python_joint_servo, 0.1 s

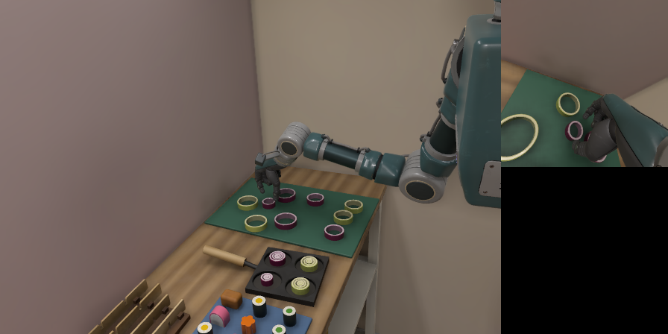R joints 12 22 4 90 4 -69 27, 562 -367 53, 1 -1 -100, 87 -50 2, 28, tips 15 17 125, 15 77 126, 6 43 74, -10 40 66, -21 39 60. Torso joints 797. Base. Camera 149 622 660, 38 -82 -43, -92 -38 -9
arm.servo_j([0.208, 0.381, 0.074, 1.565, 0.071, -1.201, 0.468])
arm.gripper.move(0.028)
arm.move_thumb(0.015, 0.017, 0.125)
arm.move_index(0.015, 0.077, 0.126)
arm.move_middle(0.006, 0.043, 0.074)
arm.move_ring(-0.010, 0.040, 0.066)
arm.move_little(-0.021, 0.039, 0.060)
torso.move(0.797)
base.move(0.000, 0.000, 0.000)

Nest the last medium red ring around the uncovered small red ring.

arm.servo_j([0.208, 0.378, 0.073, 1.566, 0.060, -1.201, 0.475])
arm.move_index(0.015, 0.077, 0.125)
arm.move_ring(-0.010, 0.040, 0.065)
